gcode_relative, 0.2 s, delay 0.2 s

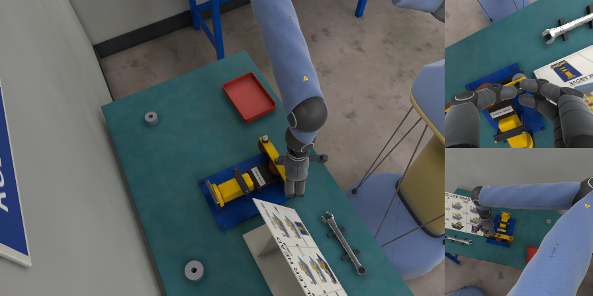R 614 -66 118, 0 0 -100, 40 92 0, 3, tips 0 -15 158, 15 11 160, -15 11 160. Base. Camera 909 352 1182, -11 -50 -86, -93 35 -8

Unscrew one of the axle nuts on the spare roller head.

G91 G1 X0.6 Y-0.5 Z0.2 A-0.3 B0.2 C20.8 S0.0
